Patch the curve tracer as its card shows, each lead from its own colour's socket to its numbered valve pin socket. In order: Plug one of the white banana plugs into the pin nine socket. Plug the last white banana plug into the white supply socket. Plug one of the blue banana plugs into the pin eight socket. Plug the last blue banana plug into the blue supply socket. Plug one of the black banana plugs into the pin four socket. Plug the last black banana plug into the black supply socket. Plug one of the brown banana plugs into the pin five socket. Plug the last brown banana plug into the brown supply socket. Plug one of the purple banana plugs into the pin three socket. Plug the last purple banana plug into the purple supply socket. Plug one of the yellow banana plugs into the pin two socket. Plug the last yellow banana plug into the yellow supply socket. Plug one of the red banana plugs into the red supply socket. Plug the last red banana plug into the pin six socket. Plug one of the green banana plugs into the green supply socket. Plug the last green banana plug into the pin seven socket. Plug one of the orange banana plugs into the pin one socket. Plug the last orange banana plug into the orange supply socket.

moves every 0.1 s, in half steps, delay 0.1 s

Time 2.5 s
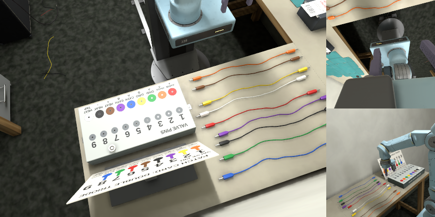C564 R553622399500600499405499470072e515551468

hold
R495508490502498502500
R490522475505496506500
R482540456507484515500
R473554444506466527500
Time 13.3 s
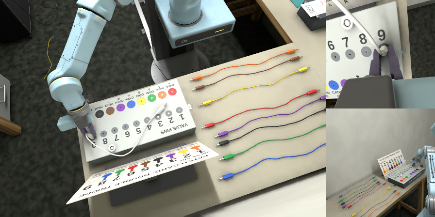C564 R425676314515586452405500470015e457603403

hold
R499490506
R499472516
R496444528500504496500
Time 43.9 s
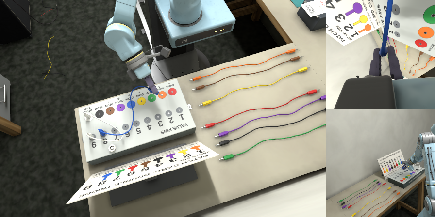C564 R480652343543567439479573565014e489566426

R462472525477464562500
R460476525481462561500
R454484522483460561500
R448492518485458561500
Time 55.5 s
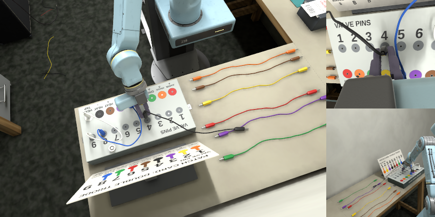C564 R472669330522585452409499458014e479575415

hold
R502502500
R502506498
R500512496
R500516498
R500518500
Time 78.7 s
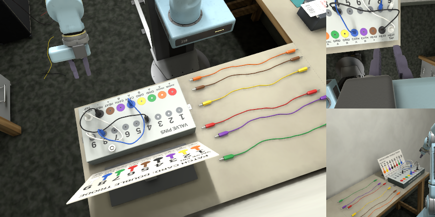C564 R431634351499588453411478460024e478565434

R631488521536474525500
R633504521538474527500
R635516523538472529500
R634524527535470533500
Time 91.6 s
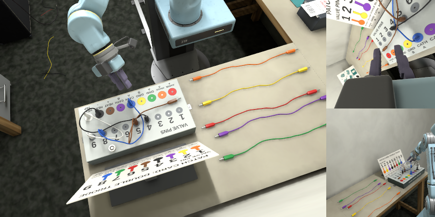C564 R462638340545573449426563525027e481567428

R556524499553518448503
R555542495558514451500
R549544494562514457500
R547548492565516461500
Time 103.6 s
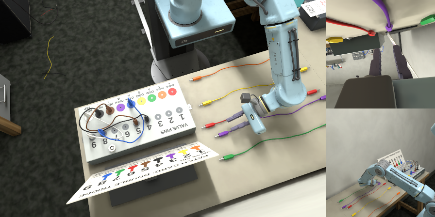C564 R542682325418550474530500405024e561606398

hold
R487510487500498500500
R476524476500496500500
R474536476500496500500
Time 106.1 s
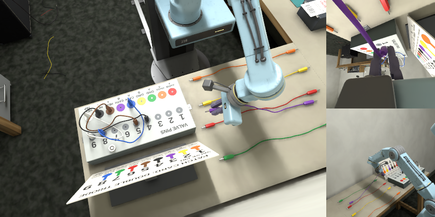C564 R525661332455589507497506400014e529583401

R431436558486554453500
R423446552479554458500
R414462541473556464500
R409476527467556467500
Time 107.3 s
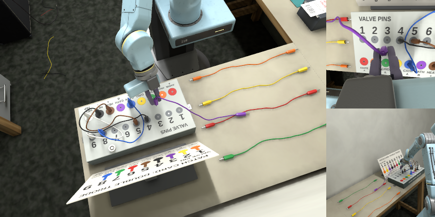C564 R482660335523586455413499451014e485569422

R504536494498500498500
R504516498
hold
hold
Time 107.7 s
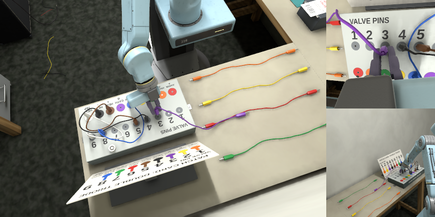C564 R482669333525585454412500453014e480573417

R502506498
R500512496
R500516496
R500518498
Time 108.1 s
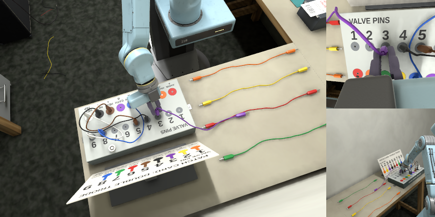C564 R482671332525585454412500453014e480574417

R500522500
R502528500
R504528498502500500500
R504530496504500500500
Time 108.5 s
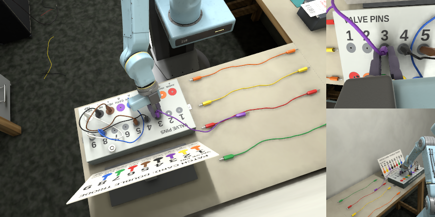C564 R482675332525585454412500453014e478576415

R504528494
R504520496
hold
hold
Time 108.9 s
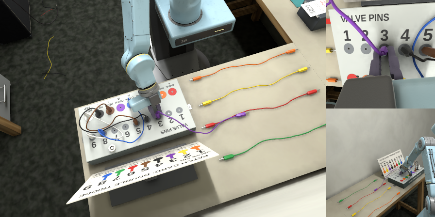C564 R482676332524586454412499453014e478577414

hold
R502510498502498498500
R502500500500498498500
R502498500
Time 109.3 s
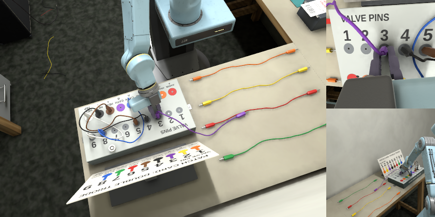C564 R482676332524585454412499453014e478577414

hold
R502498500
hold
R502498500500500500510
hold
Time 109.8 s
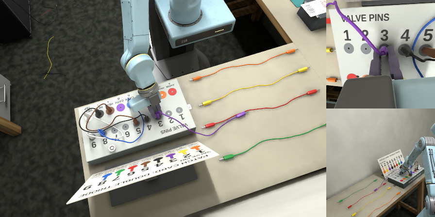C564 R482676332524585454412500452014e477577414

hold
hold
R498496502
R497478512
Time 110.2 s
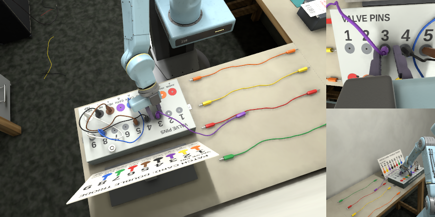C564 R482676332524585454412500452024e478577414

R494456524500502498500
R487426535500510496500
R484404545505520490500
R493398558516534475500
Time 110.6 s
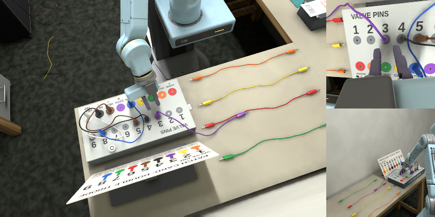C564 R480664338524585453410502457024e480571422

R509406565527546462500
R546428550536544455500
R584448527542538451500
R607472495548534450500
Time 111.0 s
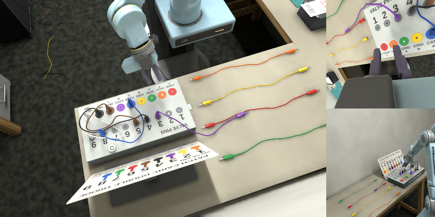C564 R486645350535586462407535491024e490561435

R613494467552528452500
R614512453556526455500
R612520453560528459503
R610532459563530465500
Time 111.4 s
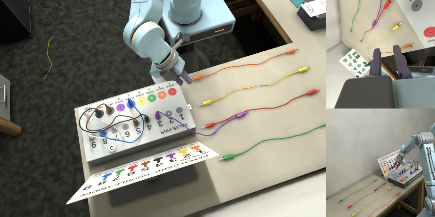C564 R510644343558580485426560531024e494565424

R603544462564528473500
R597554468566528479500
R591560473566530483500
R588568475567530488500
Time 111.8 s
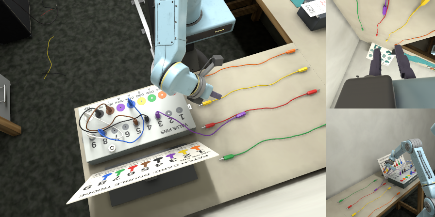C564 R532654335572569507449546572027e499578405

R586574477567528494500
R576584482558524499500
R561586487546518500500
R537574495526508500500
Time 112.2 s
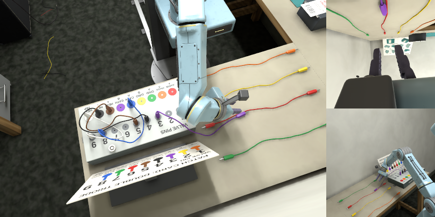C564 R550672331577559522467508594027e509595389

R516556499510502501500
R506530502
hold
hold
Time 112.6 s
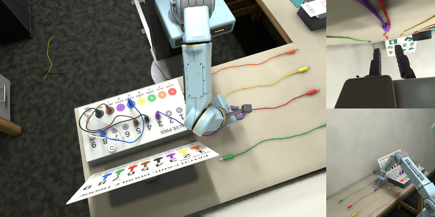C564 R554682331578558526469500595027e512605384

hold
R512512505500504500500
R521526510500508500500
R525538510500508500500
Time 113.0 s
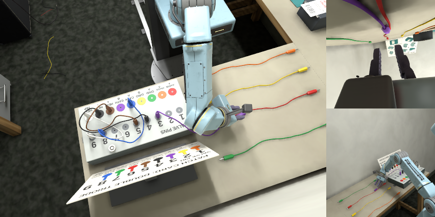C564 R556683331578558524471500596027e513604384

R517542507500508500500
R512536505
R504524502500502500491
R498512506
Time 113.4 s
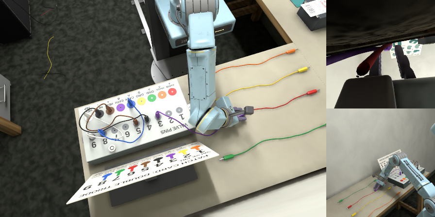C564 R559691333579557520475500597027e515607382

R497506510
R498500506
hold
R500500500
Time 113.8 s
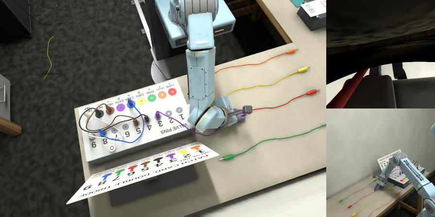C564 R559692334579557520475500597018e514607382

R500500500500500500482
hold
hold
hold
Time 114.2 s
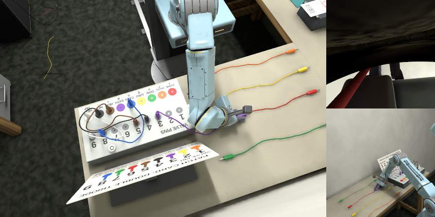C564 R559692334579557520475500597014e514607382

hold
hold
R500478500496498500500
R498450500492498499500
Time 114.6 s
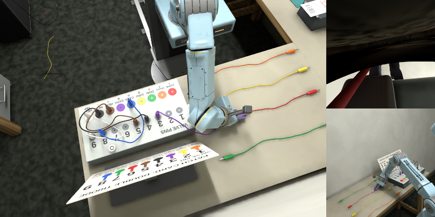C564 R558692334579557520475500597014e514607382

R488420503480498502500
R473402506467496505500
R453396512453492510500
R434402517443490515500
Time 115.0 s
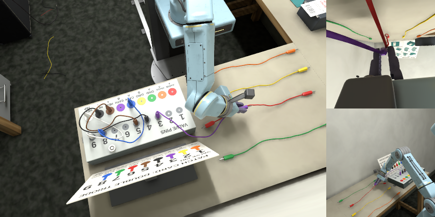C564 R554674335577562511472518594014e513593391

R418404519436490519500
R410408521436488523500
R410414519440488527500
R410416519441488531500
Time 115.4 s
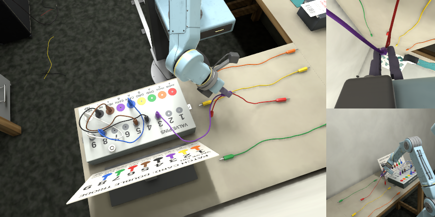C564 R536653339567573484459554574014e507572411

R406422520443486535500
R400430520445486538500
R392442517450488540500
R386452517454490540500
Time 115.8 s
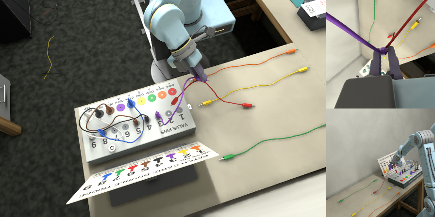C564 R515636344549576458436565541014e504559433

R380464516460488543500
R374472516464488545500
R374476516468488545500
R374478514472488546500
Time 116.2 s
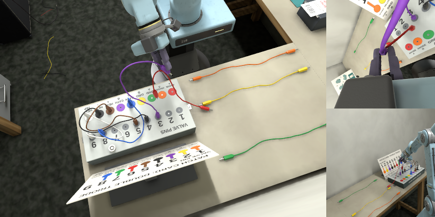C564 R488629347529574439414548518014e501555445

R372480515476486546500
R374488514482486545500
R380516514488482543500
R393552513497478538500
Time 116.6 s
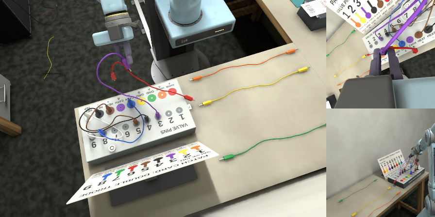C564 R461626351512571430402518502014e497555448

R427590508508472529500
R461614505514466521500
R480628502515468515500
R486624497513474507500
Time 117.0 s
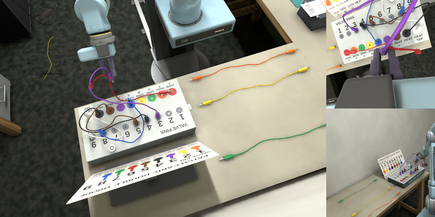C564 R447647353512577438402499479014e485561439

R496612478512484501500
R504594456508494499500
R512552451
R516518455
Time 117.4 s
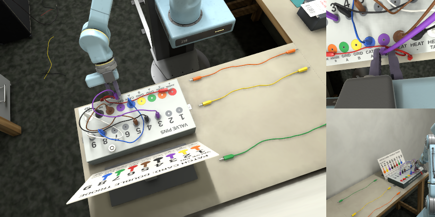C564 R446669346518582445405500470014e473572425

R510500475
hold
hold
hold
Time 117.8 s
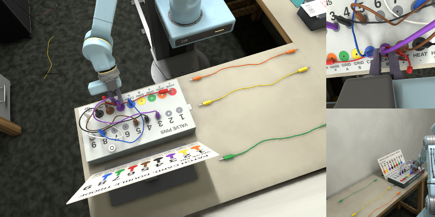C564 R448670342517582445405500470014e473574420

hold
hold
R498502502
R498506504
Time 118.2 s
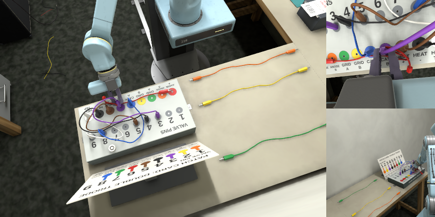C564 R448670342517582445405500470014e473574420

R498512502
R500514500
R500510500
hold
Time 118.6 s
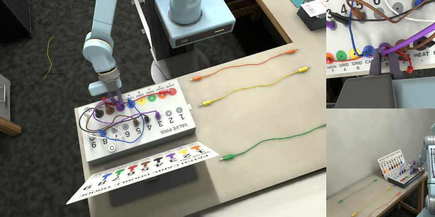C564 R447672342517582445405500470014e472575420

hold
hold
R500512500
R500522500
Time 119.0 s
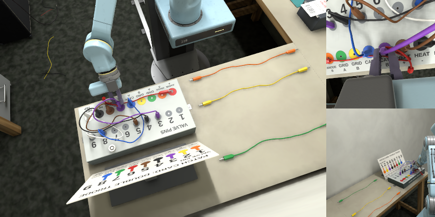C564 R447672342517581445405500470014e472575420

R500530498502500498500
R502532494504500498500
R502528494
hold
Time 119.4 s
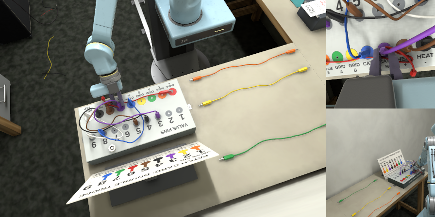C564 R447676342518582445405500470014e470577419

hold
hold
R500508498500500500500
R500500500
R500498502
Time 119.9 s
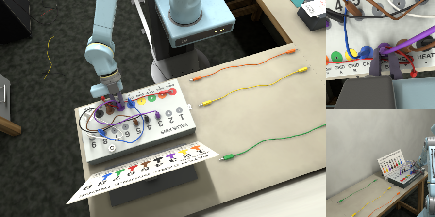C564 R447676342517582445405500470014e470577419

hold
hold
R500492502498500500500
R498484504
R498478504
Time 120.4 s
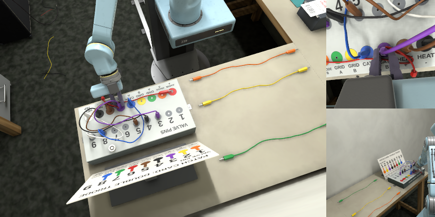C564 R447676342518581445405500470014e470577419

R500472504
R500466502
R500462502
R500458502502500500500
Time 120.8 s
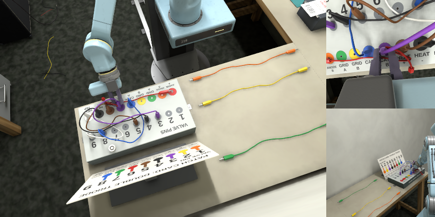C564 R447671342517581444405500470014e471575420

R500448500500502498500
R502428498495512492500e532472525
R500418500490524481500e529470533
R502424500487538465500
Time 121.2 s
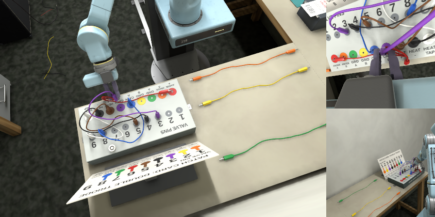C564 R447658342517579441403504476014e477570424

R502436500486548451500
R504444498489548443500
R504442498491546441500
R508440501495544437500
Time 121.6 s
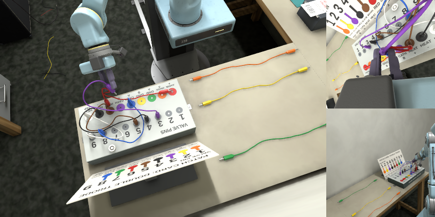C564 R448644342522566428408539508014e480566431

R512440503499540436500
R514442501507536434500
R518442502514532433500
R524444502522528434500
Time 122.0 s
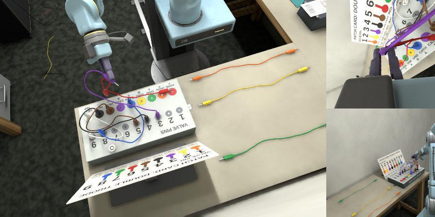C564 R451630343528555421443576533014e483562436

R524448502528526434500
R526452500535522439500
R528456500541520441500
R528460500547518446500
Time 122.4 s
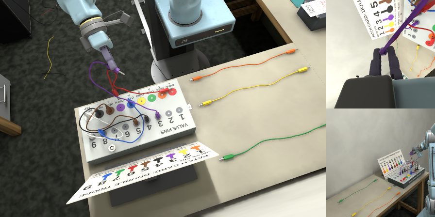C564 R456619343540556427491581558014e486561437

R530460501553518448500
R530464501556518453500
R528462502560520457500
R528464502563520461500
